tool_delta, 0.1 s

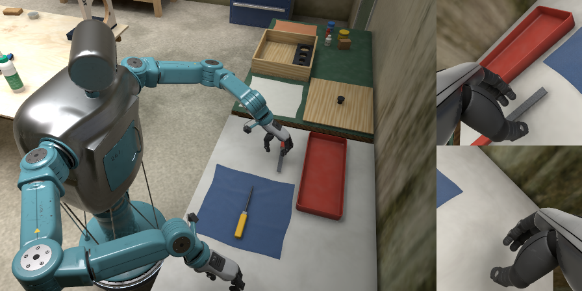R 13 869 347, 0 100 0, 95 0 -32, 40, tips 15 20 124, 21 74 125, 4 75 125. L 217 900 847, 0 100 0, -96 0 26, 40, tips 15 -19 125, 22 -74 126, 4 -74 125. Base. Camera 962, 0 72 70, 100 0 0

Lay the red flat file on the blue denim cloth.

R500500500500500500501t500500500i500500500m500499500 L441489502500500499501t500500500i500500500m500500500 B500500500
